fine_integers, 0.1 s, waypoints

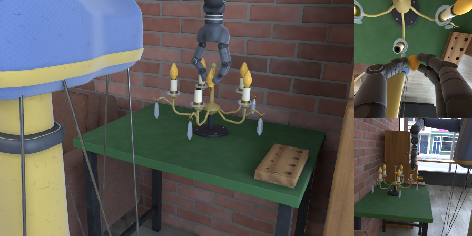R 543 -176 274, 0 0 -100, 14 -99 0, 21, tips 0 -23 177, 15 20 178, -15 21 179. Base. Camera -544 -728 520, 80 51 -32, 54 -84 2
54287,-17630,27420,31298,2133,-63,2089,0,-2314,17674,1517,1954,17805,-1517,2096,17879,0,0,0

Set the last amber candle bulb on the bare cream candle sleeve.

54693,-14655,28963,30442,7791,-34,649,0,-1397,17376,1517,1355,17605,-1517,1195,17581,-50,46,0
